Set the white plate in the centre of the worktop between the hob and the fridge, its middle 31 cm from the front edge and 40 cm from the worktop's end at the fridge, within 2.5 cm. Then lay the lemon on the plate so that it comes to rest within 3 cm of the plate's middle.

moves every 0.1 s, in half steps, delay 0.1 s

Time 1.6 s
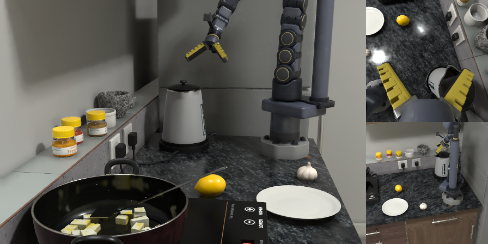C514 R516535617469572438412503547088e556461629

hold
R499506492501500498500
R496518475502500494491
R495532454502498487500
R494544435504498481492
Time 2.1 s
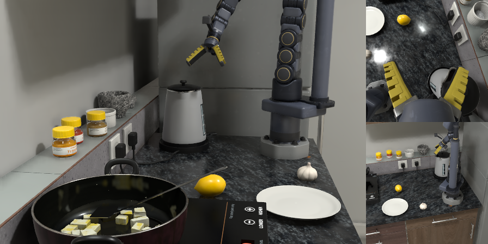C514 R515538613472574439412505547080e555461628

R496554422507498478500
R499558412505498476492
R503560407506498475500
R506560406509498474492
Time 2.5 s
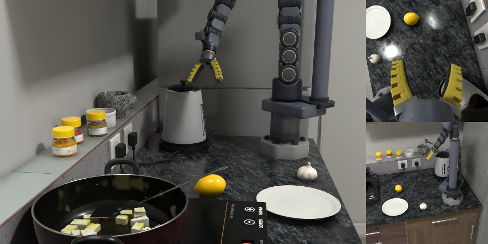C514 R514550595486580442413518546067e546466620

R511558406508498476500
R514556408508498476491
R520556407508498476500e468542406
R524556408510498477491e478544400
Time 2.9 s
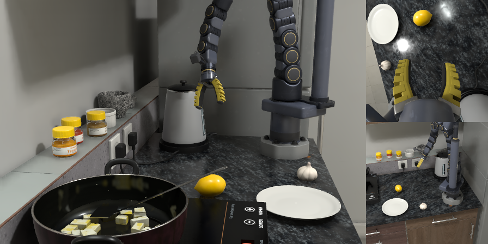C514 R516563574503585447417531546053e536474604

R530552407510498477500
R533550410510498477491
R538552411511500476500
R542552414512500477493
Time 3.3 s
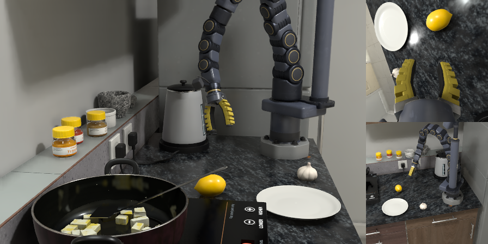C514 R524574553519587454423542547039e532484582

R545552417511500478500
R550554420511498478497
R550556427509498482500
R550558437509500484500
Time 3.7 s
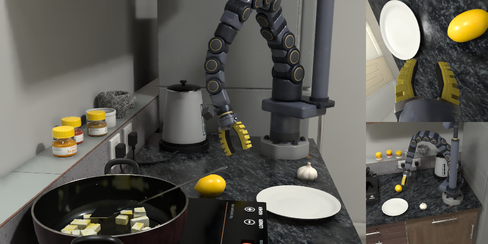C514 R534587535534586463430550551033e534496564

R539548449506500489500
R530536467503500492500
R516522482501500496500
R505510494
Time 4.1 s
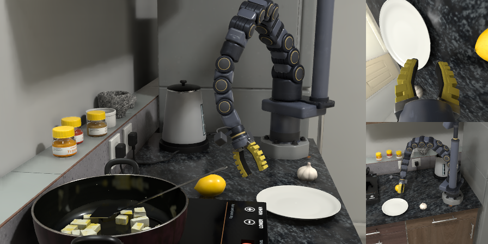C514 R543596526541585467434553553033e536507553

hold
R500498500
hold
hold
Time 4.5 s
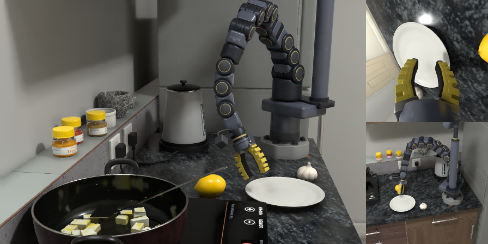C514 R543597525541585467434553553033e536508553

R499500502
R496504515
R495506529
R493510542e490504517
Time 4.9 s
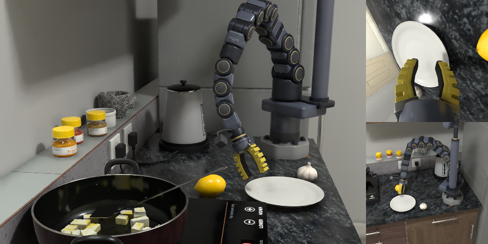C514 R542597528541585467434553553033e535508553

R490512553
R493516555
R499520544
R505526524503500500500
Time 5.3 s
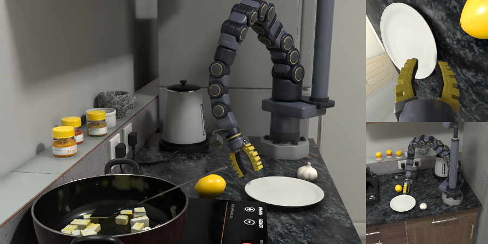C514 R541600538541585466434553553033e531509558

R510530503
R514526491
R516518489
R514510491
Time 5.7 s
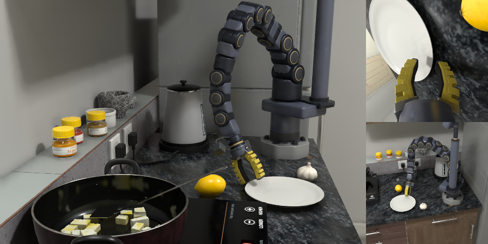C514 R543606539541585467434553553033e530514558

R512504491
hold
hold
R500500500500500500467
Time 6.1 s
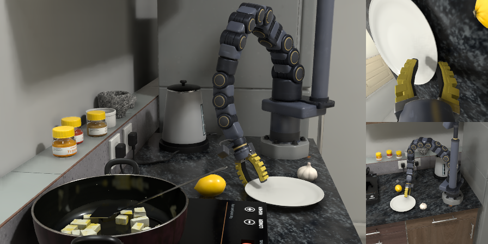C514 R545607537541585467434553553033e531515556

hold
hold
R500500500
hold
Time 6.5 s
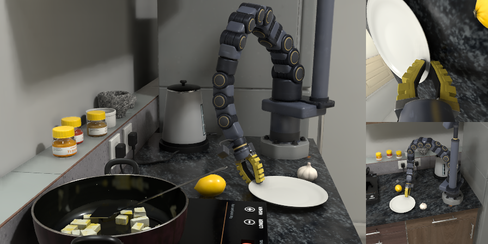C514 R545607537541585467434553553002e531515556

hold
R493500510500498500500
R486500522499496502500
R476500535500494503500
